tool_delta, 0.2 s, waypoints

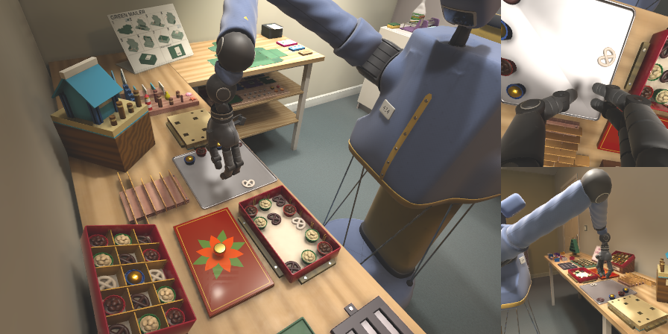R -58 594 687, 0 100 -1, 65 -1 -76, 24, tips 0 -24 177, 15 23 178, -15 22 178. Base. Camera 674, 3 65 76, 100 -5 0

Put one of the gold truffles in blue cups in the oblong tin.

R483384502501500511499t500500500i500500500m500500500 B500500500
